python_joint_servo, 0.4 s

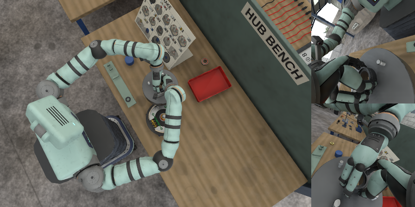R joints 96 41 -58 75 124 -81 26, 582 -1 231, -20 13 -97, 57 82 -1, 37, tips -2 18 102, 21 70 105, 3 65 105. L joints 98 37 -56 64 149 -102 -46, 568 9 231, 20 -13 -97, 57 82 1, 44, tips 25 -14 104, 23 -68 106, 5 -73 106. Torso joints 200. Base. Camera 403 -234 1235, 10 16 -98, 86 -52 0
right.servo_j([1.680, 0.718, -1.006, 1.309, 2.165, -1.412, 0.447])
right.gripper.move(0.037)
right.move_thumb(-0.002, 0.018, 0.102)
right.move_index(0.021, 0.070, 0.105)
right.move_middle(0.003, 0.065, 0.105)
left.servo_j([1.707, 0.638, -0.977, 1.125, 2.608, -1.788, -0.807])
left.gripper.move(0.044)
left.move_thumb(0.025, -0.014, 0.104)
left.move_index(0.023, -0.068, 0.106)
left.move_middle(0.005, -0.073, 0.106)
torso.move(0.200)
base.move(0.000, 0.000, 0.000)

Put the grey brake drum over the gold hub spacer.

right.servo_j([1.630, 0.815, -0.963, 1.414, 2.244, -1.454, 0.395])
right.gripper.move(0.022)
right.move_thumb(0.015, 0.051, 0.090)
right.move_index(0.018, 0.048, 0.101)
right.move_middle(0.005, 0.044, 0.098)
left.servo_j([1.723, 0.606, -0.985, 1.191, 2.516, -1.667, -0.719])
left.gripper.move(0.029)
left.move_thumb(0.017, -0.051, 0.090)
left.move_index(0.018, -0.045, 0.100)
left.move_middle(0.005, -0.050, 0.100)
torso.move(0.201)
